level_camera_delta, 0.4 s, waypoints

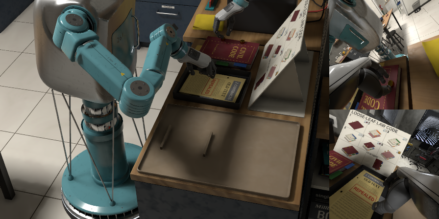R 75 1040 1471, 12 94 31, 93 0 -36, 37, tips 15 11 124, 15 82 126, 6 43 74. L 181 1082 1804, 0 100 -1, 93 1 37, 18, tips 13 -31 124, 24 -67 126, 6 -61 125. Base. Camera 1143, -3 63 78, 100 5 0

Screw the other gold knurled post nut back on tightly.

R500500500500500500499t500500500i500501500m500500500 L500487500500500500508t501505501i500500500m501494501 B500500500
